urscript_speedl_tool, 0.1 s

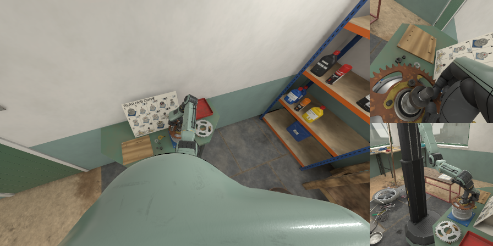R -63 853 526, 9 100 1, -99 9 -7, 0, tips 22 41 129, 24 68 131, 8 52 89, -14 48 79. Base. Head -14 58. Camera 993, 0 84 53, 100 0 0

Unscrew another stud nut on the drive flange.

speedl(in_tool([-0.001, 0.005, 0.000, 0.01, -0.16, -1.58]), a=5)
rq_move(255)
set_thumb([0.000, 0.012, -0.008])
set_index([0.005, -0.012, -0.009])
set_middle([0.000, 0.000, 0.000])
set_ring([0.000, 0.000, 0.000])
set_base([0.000, 0.000, 0.00])
set_head([0.00, 0.00])
